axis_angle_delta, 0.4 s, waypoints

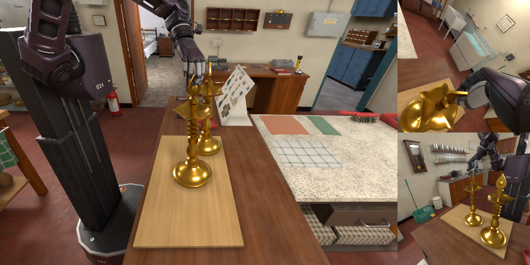R 505 -120 1220, 0 -1 -100, 64 -77 1, 6, tips 13 28 105, 20 47 105, 5 47 105, -9 36 47, -18 35 43. Base. Camera 591 -657 1395, -10 83 -55, 99 15 3

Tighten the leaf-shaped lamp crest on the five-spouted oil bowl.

position: 0.0 0.0 -0.5; rotation: 0.07 0.09 -0.99 4.3; gripper: 6.0; thumb: 0.0 -2.7 -0.1; index: 0.0 2.9 0.1; middle: 0.0 3.0 0.0; ring: 0.0 -0.2 0.5; little: 0.0 -0.2 0.4
base: 0.0 0.0 0.0
